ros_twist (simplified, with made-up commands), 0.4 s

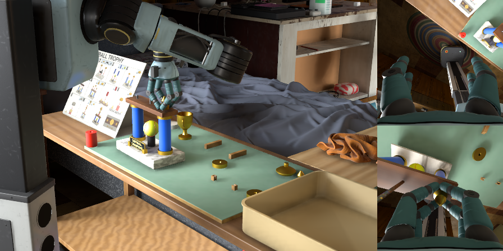R 387 -210 195, 0 0 -100, -28 -96 0, 0, tips 19 -8 129, 19 7 129, -19 7 129, -19 -6 128. L 410 236 443, 0 0 -100, 0 -100 0, 112, tips 19 66 131, 19 -66 131, -19 -66 131, -19 66 131. Base. Camera -1089 -791 654, 90 31 -31, 32 -95 0

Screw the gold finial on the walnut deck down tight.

right_twist: {linear: {x: -0.001, y: 0.002, z: -0.001}, angular: {x: 0.00, y: 0.00, z: 0.00}}
right_gripper: {position: 0.021}
right_thumb: {thumb_x: -0.002, thumb_y: -0.004, thumb_z: 0.001}
right_index: {index_x: 0.000, index_y: 0.002, index_z: 0.001}
right_middle: {middle_x: 0.000, middle_y: 0.003, middle_z: 0.001}
right_ring: {ring_x: 0.000, ring_y: -0.002, ring_z: 0.000}
left_twist: {linear: {x: 0.000, y: 0.001, z: 0.000}, angular: {x: 0.00, y: 0.00, z: 0.00}}
left_gripper: {position: 0.112}
left_thumb: {thumb_x: 0.000, thumb_y: 0.000, thumb_z: 0.000}
left_index: {index_x: 0.000, index_y: 0.000, index_z: 0.000}
left_middle: {middle_x: 0.000, middle_y: 0.000, middle_z: 0.000}
left_ring: {ring_x: 0.000, ring_y: 0.000, ring_z: 0.000}
cmd_vel: {linear: {x: 0.000, y: 0.000}, angular: {z: 0.000}}
